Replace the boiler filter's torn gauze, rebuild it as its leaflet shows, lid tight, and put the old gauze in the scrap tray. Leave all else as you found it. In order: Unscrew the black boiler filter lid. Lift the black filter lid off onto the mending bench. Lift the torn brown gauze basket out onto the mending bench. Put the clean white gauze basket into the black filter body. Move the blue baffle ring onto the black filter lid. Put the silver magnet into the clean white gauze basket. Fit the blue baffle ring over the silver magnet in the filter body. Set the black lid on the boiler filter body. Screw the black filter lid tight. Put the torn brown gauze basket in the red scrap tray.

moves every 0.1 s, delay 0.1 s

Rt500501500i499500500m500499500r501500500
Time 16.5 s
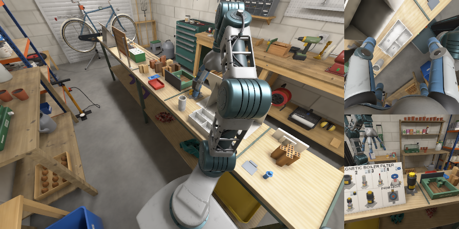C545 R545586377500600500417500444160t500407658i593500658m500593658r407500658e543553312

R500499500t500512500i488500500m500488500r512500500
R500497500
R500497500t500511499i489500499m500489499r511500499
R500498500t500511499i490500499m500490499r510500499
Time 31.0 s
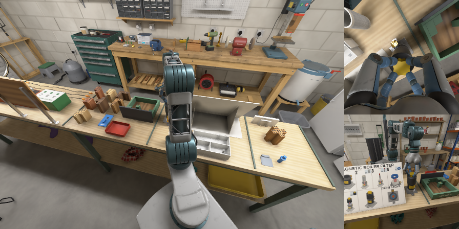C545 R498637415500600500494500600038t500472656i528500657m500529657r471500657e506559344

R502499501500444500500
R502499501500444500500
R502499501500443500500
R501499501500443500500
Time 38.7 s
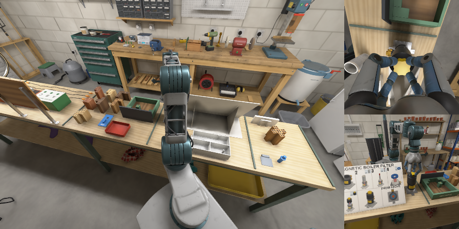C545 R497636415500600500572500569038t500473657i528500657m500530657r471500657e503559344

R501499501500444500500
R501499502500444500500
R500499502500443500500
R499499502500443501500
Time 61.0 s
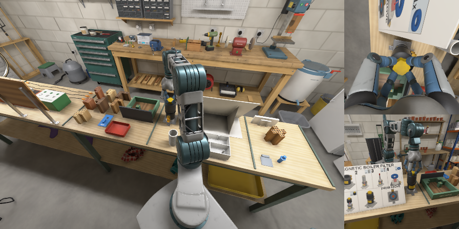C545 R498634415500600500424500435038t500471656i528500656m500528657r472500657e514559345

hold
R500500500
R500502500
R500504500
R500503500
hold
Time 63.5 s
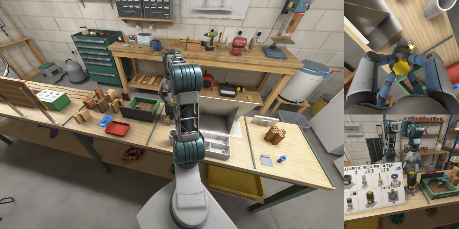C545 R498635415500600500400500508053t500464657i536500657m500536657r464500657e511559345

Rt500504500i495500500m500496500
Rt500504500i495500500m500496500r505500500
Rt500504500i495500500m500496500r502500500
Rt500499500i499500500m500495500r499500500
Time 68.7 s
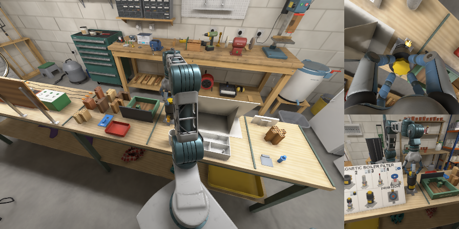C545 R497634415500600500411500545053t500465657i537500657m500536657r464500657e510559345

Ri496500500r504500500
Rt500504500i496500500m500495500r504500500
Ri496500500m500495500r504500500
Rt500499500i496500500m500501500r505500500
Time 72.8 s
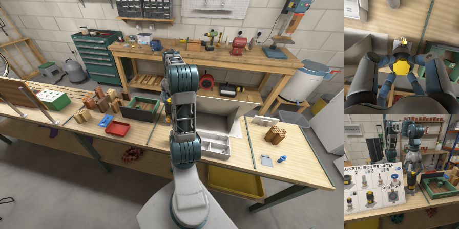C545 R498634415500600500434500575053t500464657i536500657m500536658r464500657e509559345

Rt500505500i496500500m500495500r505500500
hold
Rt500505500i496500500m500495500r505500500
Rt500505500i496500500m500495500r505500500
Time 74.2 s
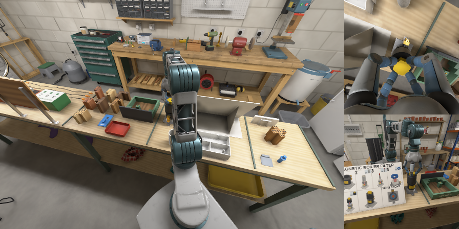C545 R498635415500600500418500557038t500472656i529500657m500529657r472500657e510559345

R499494499500488500500
hold
hold
R500497499
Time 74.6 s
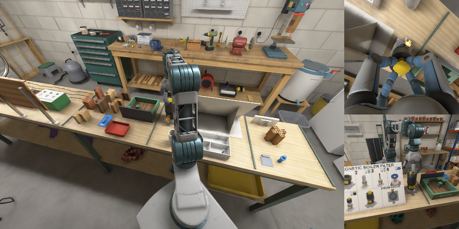C545 R497634415500600500411500546038t500472656i529500657m500529657r472500657e510559344

R501504500
R501505501
hold
R501500499
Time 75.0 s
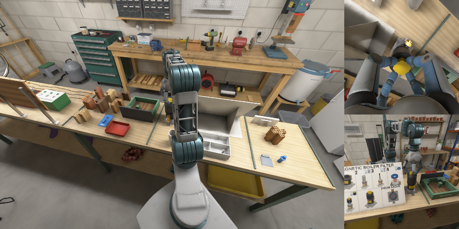C545 R497635415500600500410500544038t500472656i529500657m500529657r472500657e510559345

R499499499
hold
Rt500513495i480500491m500479491r519500491
Rt500501500i501500500m500501500r501500500
R499499500500501500500t500498500i502500500m500502500r498500500
Rt500496500i504500500m500504500r496500500
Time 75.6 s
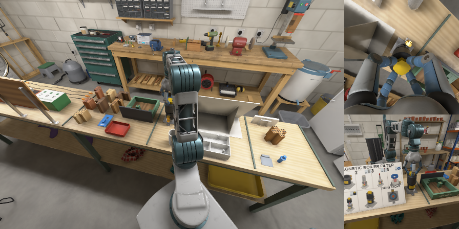C545 R498634415500600500410500543041t500471657i530500657m500530657r471500657e510559345

R499500500500504500500t500496500i504500500m500504500r496500500
R500502499500510500500
R500503499500515500500i501500500
R500503500500517500500t500499500i501500500m500502500r498500500
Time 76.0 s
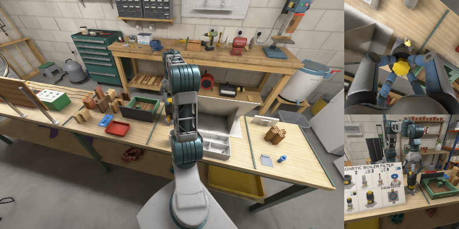C545 R497635415500600500415500552049t500466657i535500657m500534657r467500657e510559345

R500502500500517500500t500498500i501500500r497500500
R500501500500518500500
R501500500500514500500i501500500m500501500
hold
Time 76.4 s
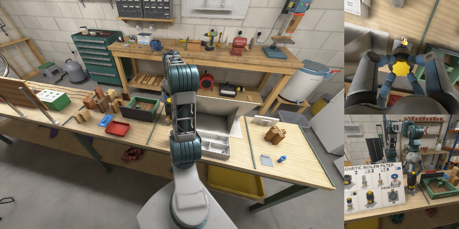C545 R497636415500600500430500572052t500465657i535500657m500536657r464500657e509559345

Rt500499500
R500500500500500500500i501500500
R499500500
hold
Rt500504500i496500500m500495500r505500500
hold
Ri496500500m500495500r505500500
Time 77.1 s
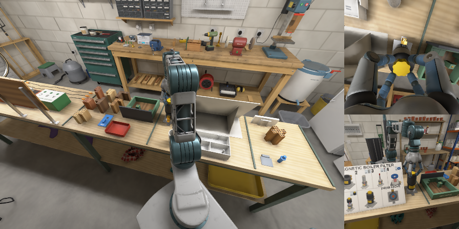C545 R497636415500600500433500574052t500464657i536500657m500536658r464500657e509559345

Rt500504500i496500500m500495500r505500500
Ri496500500m500495500r505500500
Rt500504500i496500500m500495500r499500500
Rt500503499i494500498m500493497r507500497
Rt500513495i479500491m500478490r523500490
Rt500523488i467500481m500465479r536500480
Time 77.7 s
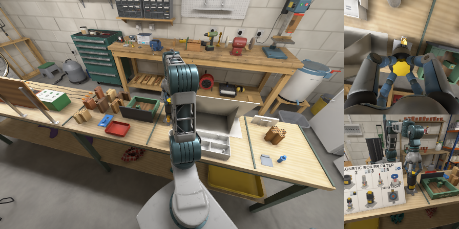C545 R497636415500600500433500574042t500469657i530500657m500530658r469500658e509559345

Rt500525487i463500478m500461476r539500477
R500499499500499500500
R500499499500492500500m500462477
R500499499500485500500
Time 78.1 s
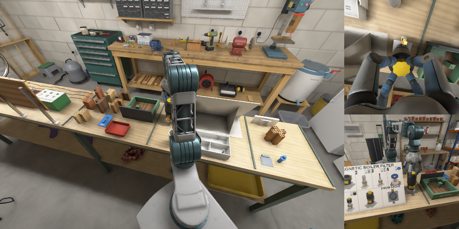C545 R497636415500600500432500573038t500471656i529500657m500528657r471500657e509559344

R500499500500483500500
R500498500499484500500
R500496499499488500500
R501494499500492500500i465500479m500464478
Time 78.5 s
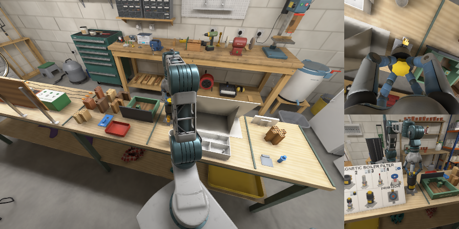C545 R497636415500600500422500562039t500469657i528500656m500527657r471500657e509559345

hold
hold
R502498500
R500500501
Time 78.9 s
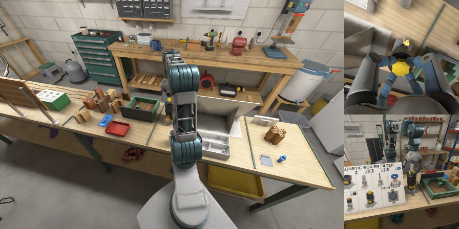C545 R497634415500600500419500559039t500469657i528500656m500527657r470500657e509558345

hold
R499493500
R500483500i466499480m499465478r539499476
R499471500500499500500
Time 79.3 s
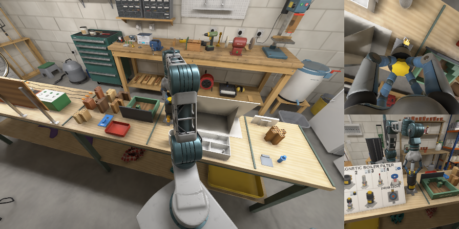C545 R497632415500600500418500557039t500469657i528500656m500527657r470500657e509558344

R496460501500498500500i466499480m499465478r539499476
R490465496500494500500i466499480m499465478r539499476
R482483486500488500500i466498480m499465478r539498476
R478498473500483500500i466498480m499465478r539498476
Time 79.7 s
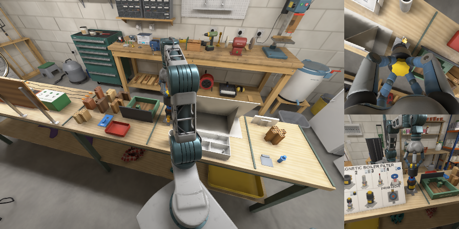C545 R494619414500600500415500552039t500469657i528500656m500527657r470500657e509558343

R479503463500482500500i466498480m498465478r539498476
R481503457500482500500i466498480m498465479r539498476
R482503455499482500500i466498480m498465479r539498476
R484507459499482500500i466498480m498465479r540498476
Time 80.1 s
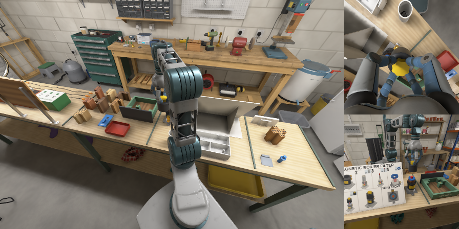C545 R486620398500600501404500528039t500469657i528500656m500527657r470500657e508554331

R486515465499484500500i466498480m498465479r540498476
R490527475499489500500i466497480m498465479r540498476
R494541487i466497480m498465479r540497476
R498550496i467497481m498465479r540497476
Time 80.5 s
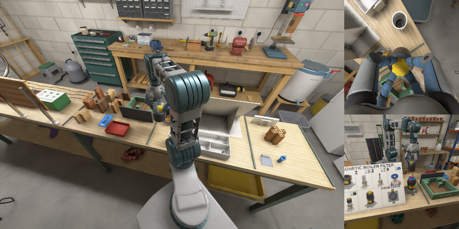C545 R481629386500600500400500509039t500469657i528500656m500527657r470500657e510553321

R500553500i467497481m498465479r540497476
R501551500i467497481m497465479r540497476
R501550500i467497481m497465479r540497476
R501541500i467497481m497465479r540497476
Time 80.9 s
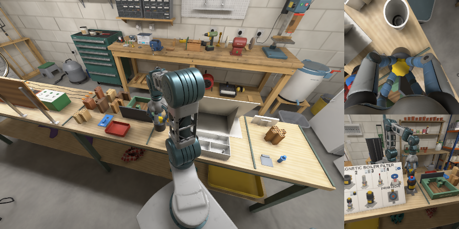C545 R480651385500600499400500509039t500469657i528500656m500527657r470500657e508553325

R500526500i467497481m497465479r540497476
R500512500i467497481m497466479r540497475
Ri467497481m497466479r540497475
Ri467497481m497466479r540497475
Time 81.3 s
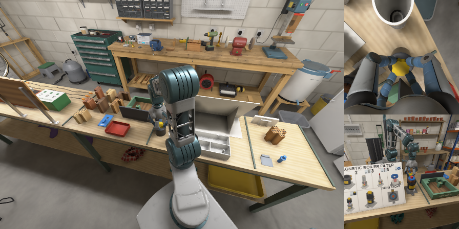C545 R481661385500600500400500509039t500469657i528500656m500527657r470500657e505554331

Ri467497481m497466479r540497475
Ri467496481m497466479r540497475
Rt500520491i475497487m498473486r531497483
Rt500507498i491499497m499491497r511499496
Rt500499500i501500500m500501500r499500500
R500501500t500497500i503500500m500503500r497500500
Rt500495500i505500500m500505500r496500500
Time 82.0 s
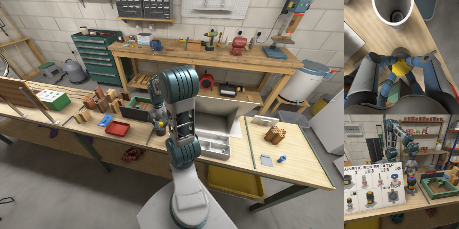C545 R481661385500600500400500509041t500468657i529500657m500528657r469500658e505554331

Rt500488500i514500500m500516500r487500500
Rr487500499
Rt500495500m500510500r492500499
Rm500503500r498500500
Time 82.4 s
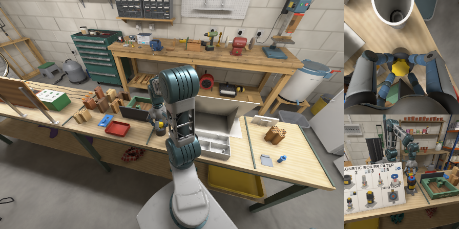C545 R481661385500600500400500509065t500457657i540500657m500540658r458500658e505554331

hold
R500496500
R500477500
R500457501i500500501
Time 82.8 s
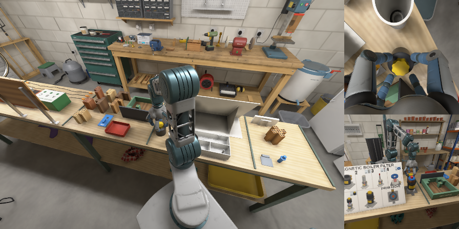C545 R481661385500600500400500509068t500456657i544500657m500543657r456500658e505554331

R501447501
R502448503500501500500
R504461510500506500500
R506475516499511500500
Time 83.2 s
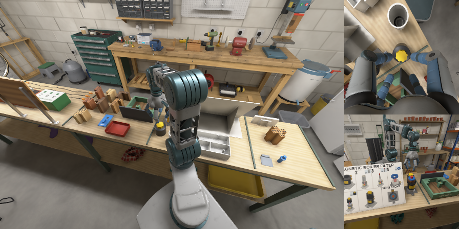C545 R481639386500600501401499511068t500456657i544500658m500543657r456500658e509553323

R508488520499516499500
R509495522500518499500
R510499523500519500500
R510500525500519500500
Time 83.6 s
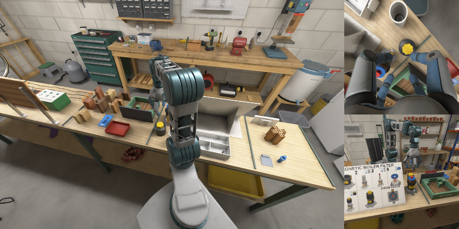C545 R484634394500600500406500533068t500456657i544500658m500543657r456500658e508553327

R511500526500519500500
R510500525501518500500
R510500525501518500500
R510500525500519500500
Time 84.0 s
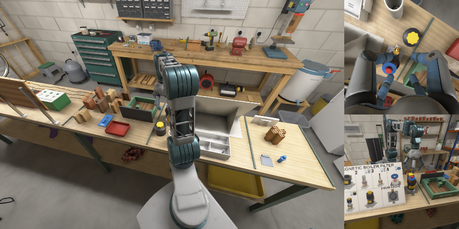C545 R489634405500600500418500557068t500456657i544500658m500543657r456500658e507555335

R510500525500519500500
R511500522501519500500
R515500514501519500500
R517500504501517500500
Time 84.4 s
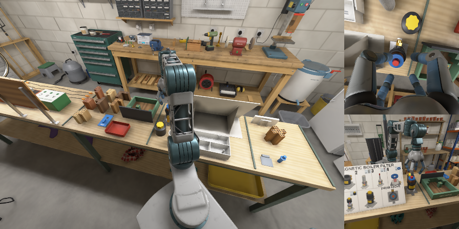C545 R493634415500600500437500578068t500456657i544500658m500543657r456500658e506558344

R513500499500511500500
hold
hold
hold
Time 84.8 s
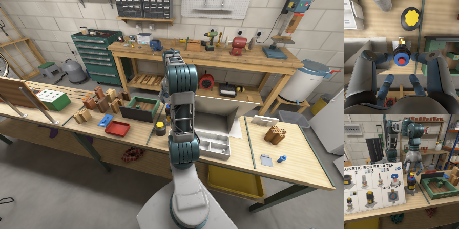C545 R498634415500600500448500586068t500456657i544500658m500543657r456500658e508558344

hold
R500522500
R500543501
R500543500
R500528500
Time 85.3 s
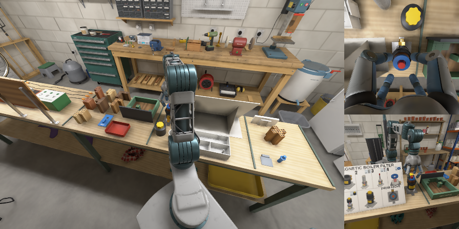C545 R498643415500600499448500585068t500456657i544500658m500543657r456500658e507559346

R500513499
hold
hold
R500500500
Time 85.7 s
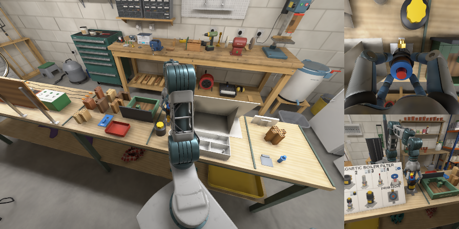C545 R497650415500600500448500585068t500456657i544500658m500543657r456500658e507560348

hold
Rt500504501i494500500m500495500r505500500
hold
Rt500505500i494500500m500495500r505500500
Rt500506500i494500500m500495500r505500500
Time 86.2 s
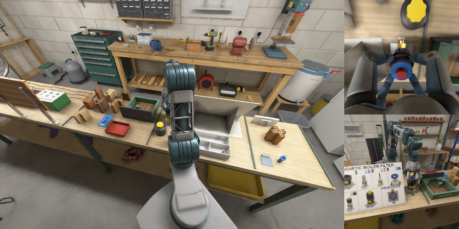C545 R497650415500600500448500585061t500460658i539500658m500540657r460500658e507560348

Rt500506500i494500500m500495500r505500500
Rt500505500i494500500m500495500r505500500
Rt500501500i498500500m500495500r505500500
Rt500504499i495500498m500496499r504500499
Rt500510497i486500495m500488496r513500496
Rt500515494i478500491m500480492r521500491
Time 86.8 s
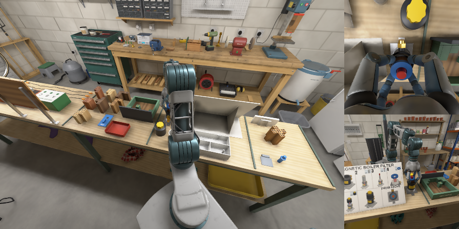C545 R497650415500600500448500585050t500466658i534500658m500534658r465500658e507560348

R500494500t500516493i475500489m500477490r524500490
R500483500r523500490
R500468500t500515494
R500454500i477500490
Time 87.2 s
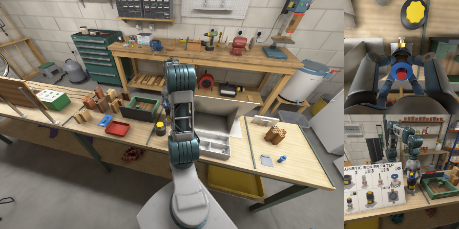C545 R498646415500600500448500585047t500467657i533500657m500534657r466500657e507560347

R500447500
R500445500
R491455498500498500500
R474473494500494500500
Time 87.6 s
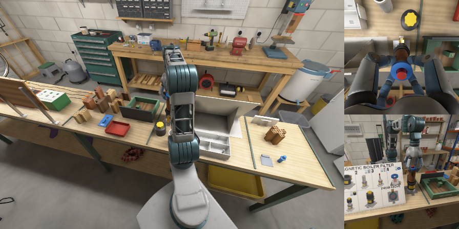C545 R497625415500600500448500585047t500467657i533500657m500533657r466500657e508558344

R460489487500491500500
R455497478500490500500
R456499472500489500500
R456500469500489500500
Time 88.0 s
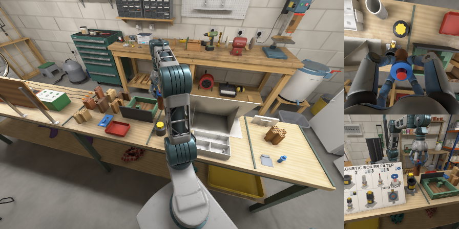C545 R484620410500600500439500579047t500467657i533500657m500534657r466500657e503557340

R456501470500489500500e489496483
R456501470500489500500
R457500470499489500500
R456500469499488500500
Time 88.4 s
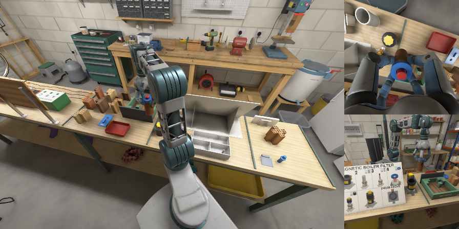C545 R463621396500600501426500567047t500467657i533500657m500533657r466500657e497555332

R460509473500489500500
R470524479500492500500
R482538487
R492547495499498501500
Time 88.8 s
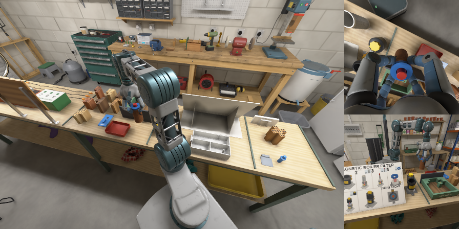C545 R448628385501600500417500556047t500467657i533500657m500533657r466500657e491555328

R499550499500499501500
R501550500
R501541500
R501526500
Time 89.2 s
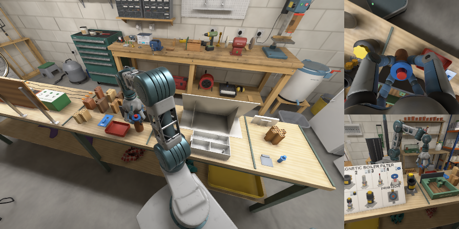C545 R447649384500600500417500555047t500467657i533500657m500533657r466500657e488556331

R501512500
hold
hold
hold
R501500500t500507498i488500496m500488496r512500496
